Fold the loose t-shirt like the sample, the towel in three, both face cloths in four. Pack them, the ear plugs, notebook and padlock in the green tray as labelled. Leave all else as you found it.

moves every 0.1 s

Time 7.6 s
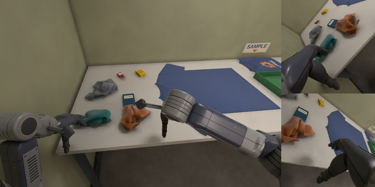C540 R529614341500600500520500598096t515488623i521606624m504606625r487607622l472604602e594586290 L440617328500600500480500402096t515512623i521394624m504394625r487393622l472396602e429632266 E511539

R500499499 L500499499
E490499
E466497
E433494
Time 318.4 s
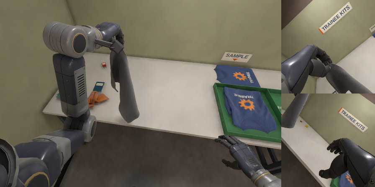C550 R586647296488587549479450584070t515505624i521589626m504589625r487590621l472592608e533630222 L483572368516588544469547418000t515457622i521441626m504443625r487447622l472446609e450612306 E510550

hold
hold
hold
hold
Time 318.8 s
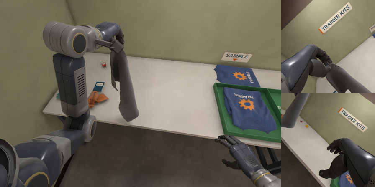C550 R586647296488587549479450584070t515505624i521589626m504589625r487590621l472592608e533630222 L483572368516588544469547418000t515457622i521441626m504443625r487447622l472446609e450612306 E510550

hold
hold
hold
hold
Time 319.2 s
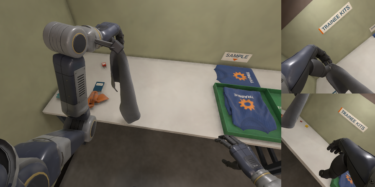C550 R586647296488587549479450584070t515505624i521589626m504589625r487590621l472592608e533630222 L483572368516588544469547418000t515457622i521441626m504443625r487447622l472446609e450612306 E510550

hold
hold
hold
hold
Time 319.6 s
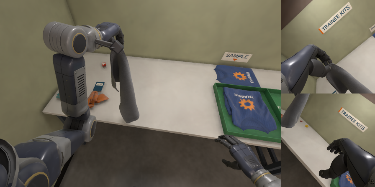C550 R586647296488587549479450584070t515505624i521589626m504589625r487590621l472592608e533630222 L483572368516588544469547418000t515457622i521441626m504443625r487447622l472446609e450612306 E510550

hold
hold
hold
hold
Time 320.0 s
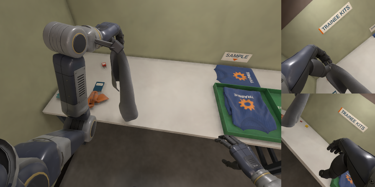C550 R586647296488587549479450584070t515505624i521589626m504589625r487590621l472592608e533630222 L483572368516588544469547418000t515457622i521441626m504443625r487447622l472446609e450612306 E510550

hold
hold
hold
hold
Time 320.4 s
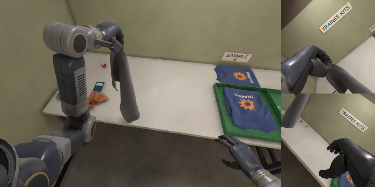C550 R586647296488587549479450584070t515505624i521589626m504589625r487590621l472592608e533630222 L483572368516588544469547418000t515457622i521441626m504443625r487447622l472446609e450612306 E510550

hold
hold
hold
hold
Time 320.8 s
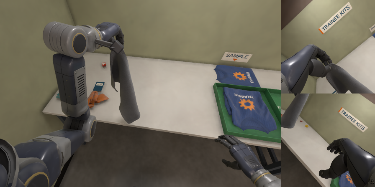C550 R586647296488587549479450584070t515505624i521589626m504589625r487590621l472592608e533630222 L483572368516588544469547418000t515457622i521441626m504443625r487447622l472446609e450612306 E510550

hold
hold
hold
hold
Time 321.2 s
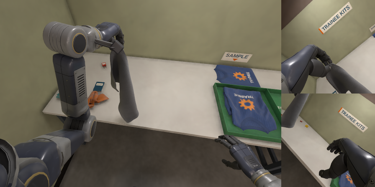C550 R586647296488587549479450584070t515505624i521589626m504589625r487590621l472592608e533630222 L483572368516588544469547418000t515457622i521441626m504443625r487447622l472446609e450612306 E510550

hold
hold
hold
hold
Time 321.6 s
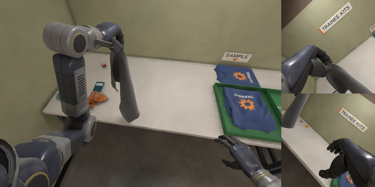C550 R586647296488587549479450584070t515505624i521589626m504589625r487590621l472592608e533630222 L483572368516588544469547418000t515457622i521441626m504443625r487447622l472446609e450612306 E510550

hold
hold
hold
hold
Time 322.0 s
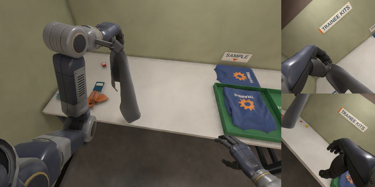C550 R586647296488587549479450584070t515505624i521589626m504589625r487590621l472592608e533630222 L483572368516588544469547418000t515457622i521441626m504443625r487447622l472446609e450612306 E510550

hold
hold
hold
hold
